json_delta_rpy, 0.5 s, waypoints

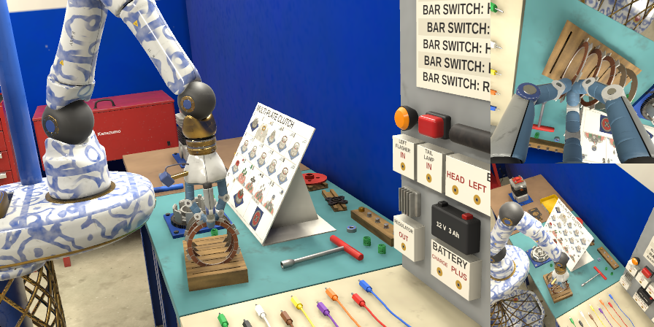R 312 -239 930, 0 0 -100, 12 99 0, 0, tips 0 -9 145, 5 4 143, -5 4 144. Base. Camera 115 -1289 1355, 25 93 -28, 95 -28 -9

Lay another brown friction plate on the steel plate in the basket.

{"arm": {"position": {"x": 3.2, "y": 14.3, "z": 140.9}, "rotation": {"roll": -2.9, "pitch": 0.6, "yaw": -0.3}, "grip": 0.19, "thumb": {"thumb_x": 0.0, "thumb_y": 23.1, "thumb_z": -16.0}, "index": {"index_x": -25.2, "index_y": -15.6, "index_z": -22.9}, "middle": {"middle_x": 25.8, "middle_y": -16.6, "middle_z": -24.0}}, "base": {"forward": 0.0, "left": -0.1, "turn_left": 0.0}}
